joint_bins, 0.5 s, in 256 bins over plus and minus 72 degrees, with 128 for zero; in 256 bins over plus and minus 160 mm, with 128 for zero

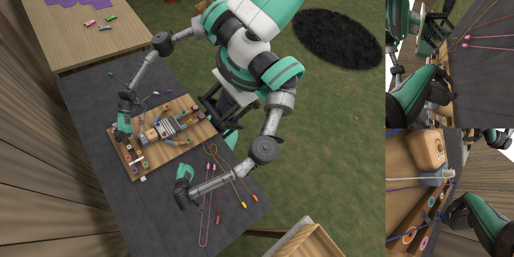R joints 65 26 -72 64 87 -28 -85, 684 -54 57, 71 1 -70, -1 100 1, 1, tips 22 36 125, 22 59 127, 5 44 116, -9 33 67, -20 34 60. L joints 82 40 -92 50 128 -97 -159, 519 256 66, 17 -41 -90, 92 39 0, 9, tips 21 -30 124, 21 -63 125, 5 -44 116, -9 -33 67, -20 -34 60. Torso joints 281. Base. Camera 671 409 928, -34 -33 -88, -83 55 12

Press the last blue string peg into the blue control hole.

127 128 128 128 128 129 127 0 128 128 128 128 128 128 128 128 128 128 128 128 128 128 128 128 128 128 127 128 128 128 25 128 128 128 128 128 128 128 128 128 128 128 128 128 128 128 128 128 128 128
